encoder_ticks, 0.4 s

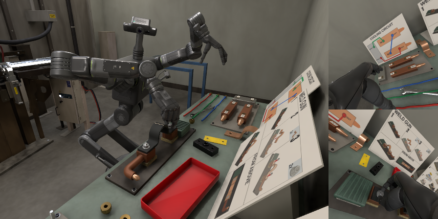R joints 44 118 -27 129 83 -61 57, 376 -447 81, 0 0 -100, 91 -41 0, 4, tips 14 34 124, 16 62 125, 6 45 63, -10 42 56, -22 42 51. L joints 119 3 -60 79 66 -114 66, 502 -45 266, 0 0 -100, -100 0 0, 96, tips 15 12 123, 21 -106 124, 4 -106 125, -13 -107 122, -28 -104 102. Torso joints 181. Base. Camera 538 -1095 437, -25 88 -40, 96 28 1
2552,3388,1742,3518,2998,1352,2697,4,14,34,124,16,62,125,6,45,63,-10,42,56,-22,42,51,3406,2081,1370,2947,2795,752,2803,96,15,12,123,21,-106,124,4,-106,125,-13,-107,122,-28,-104,102,181,0,0,2048

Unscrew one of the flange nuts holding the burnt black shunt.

2743,3321,1568,3385,3312,1398,1969,0,15,41,122,18,50,122,6,45,63,-11,43,56,-21,42,51,3404,2082,1369,2949,2794,752,2804,96,15,12,123,21,-106,124,4,-106,125,-13,-107,122,-28,-104,102,182,0,0,2048
